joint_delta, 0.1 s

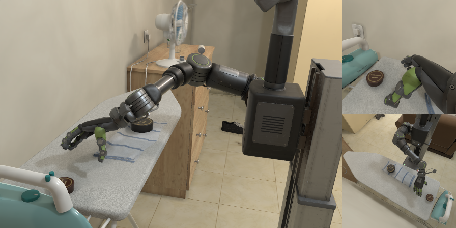R joints 109 -3 74 74 62 50 -67, 565 255 953, 17 53 -83, 98 -14 12, 83, tips 16 -10 109, 25 109 105, 6 110 110, -11 105 109, -31 105 86. Torso joints 686. Camera 151 1045 1418, 19 -91 -37, -98 -22 4

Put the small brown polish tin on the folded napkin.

R445407517371450456505500t500499500i500500500m500500500r499506497l500501500
